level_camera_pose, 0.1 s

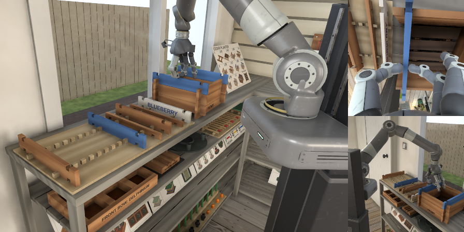R 43 279 1133, 0 100 -1, 54 1 84, 11, tips 0 -19 158, 30 95 176, 0 16 160, -30 95 176. Base. Camera 448, 2 39 92, 100 -6 0
R511570533500600499554501584011t500500500i500500500m500500500r500500500 B500500500

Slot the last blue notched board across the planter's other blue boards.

R511570533500600499554501584013i500519489m500501500r500524486
